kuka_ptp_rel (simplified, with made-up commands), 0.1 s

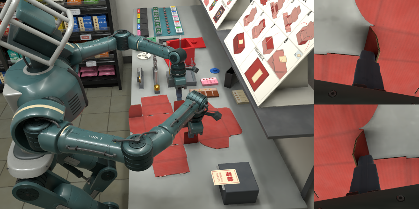R joints 88 28 -90 74 98 -81 45, 553 -112 64, -1 21 -98, 0 -98 -21, 0. L joints 89 29 -90 75 98 -80 44, 555 122 64, 0 -21 -98, 0 -98 21, 0. Torso joints 306. Base. Camera 325 -922 889, 9 78 -62, 99 -15 -4

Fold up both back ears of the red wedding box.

R: PTP_REL {A1 -2.02, A2 0.48, A3 1.40, A4 0.24, A5 1.03, A6 2.64, A7 -0.81}
L: PTP_REL {A1 -2.02, A2 0.48, A3 1.37, A4 0.05, A5 1.05, A6 2.56, A7 -1.23}
L: GRIP(0.5)
